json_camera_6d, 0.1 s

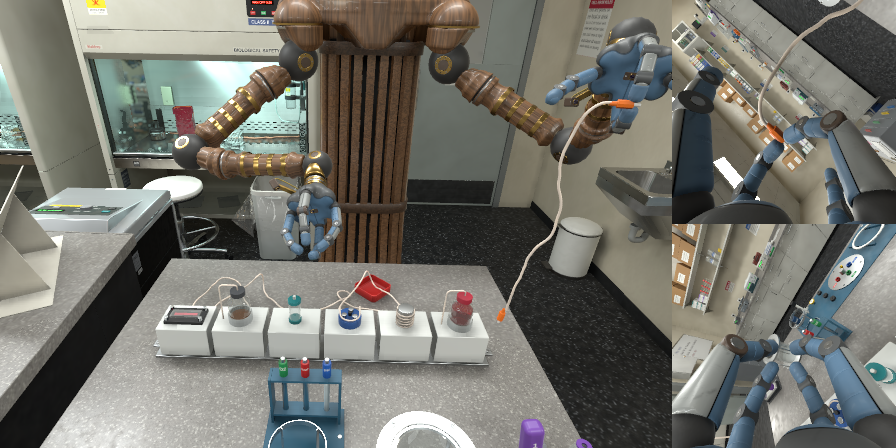R -60 50 912, -3 74 -67, 25 65 71, 31, tips 0 -25 179, 25 0 179, 0 25 178, -25 0 179. L 469 -185 635, -43 66 -62, 9 71 69, 6, tips 0 12 163, 116 0 177, 1 -13 162, -116 0 177. Base. Camera 812, 2 -88 -47
{"right": {"position": [-0.060, 0.050, 0.912], "rotation": [-0.968, 0.143, 0.205, 0.248, 0.654, 0.715], "gripper": 0.031, "thumb": [0.000, -0.025, 0.179], "index": [0.025, 0.000, 0.179], "middle": [0.000, 0.025, 0.178], "ring": [-0.025, 0.000, 0.179]}, "left": {"position": [0.469, -0.185, 0.635], "rotation": [-0.896, -0.243, 0.372, 0.094, 0.714, 0.694], "gripper": 0.006, "thumb": [0.000, 0.012, 0.163], "index": [0.116, 0.000, 0.177], "middle": [0.001, -0.013, 0.162], "ring": [-0.116, 0.000, 0.177]}, "base": [0.000, 0.000, 0.000]}

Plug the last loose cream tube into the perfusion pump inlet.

{"right": {"position": [-0.059, 0.050, 0.912], "rotation": [-0.968, 0.144, 0.205, 0.249, 0.655, 0.714], "gripper": 0.031, "thumb": [0.000, -0.025, 0.179], "index": [0.025, 0.000, 0.179], "middle": [0.000, 0.025, 0.179], "ring": [-0.025, 0.000, 0.179]}, "left": {"position": [0.470, -0.205, 0.622], "rotation": [-0.896, -0.229, 0.379, 0.091, 0.742, 0.664], "gripper": 0.000, "thumb": [0.000, 0.004, 0.156], "index": [0.115, 0.000, 0.177], "middle": [0.000, 0.000, 0.152], "ring": [-0.116, 0.000, 0.177]}, "base": [0.000, 0.000, 0.000]}
